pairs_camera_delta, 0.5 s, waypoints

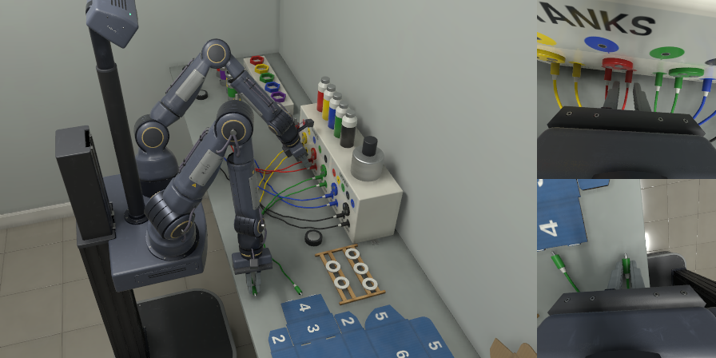R -43 325 1580, 5 90 43, -98 13 -17, 12. L 138 -63 1963, 44 58 68, 31 62 -72, 24. Base. Camera 1301, 0 -76 -65

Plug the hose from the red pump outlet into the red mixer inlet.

R: position x=+32 y=-114 z=+30 rotation rx=-0.2 ry=-15.3 rz=-12.2 grip=-12 | L: position x=-72 y=-53 z=+27 rotation rx=-1.0 ry=-16.2 rz=-10.1 | base forward=+0 left=+0 turn_left=+0.0
